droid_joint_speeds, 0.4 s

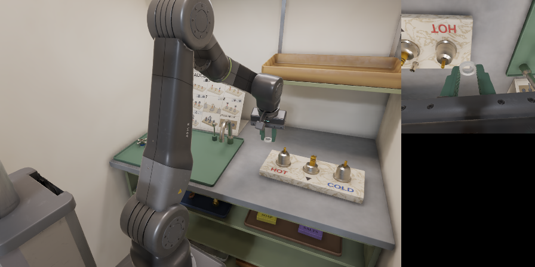R joints 1 27 90 6 44 -16, 580 -59 154, 33 7 -94, -20 98 0, 27. Torso joints 438. Camera -201 -345 609, 70 53 -47, 58 -81 -6

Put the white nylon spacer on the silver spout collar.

[0.42, 0.30, -0.34, 0.12, 0.06, -0.31, 0.81, 0.000]
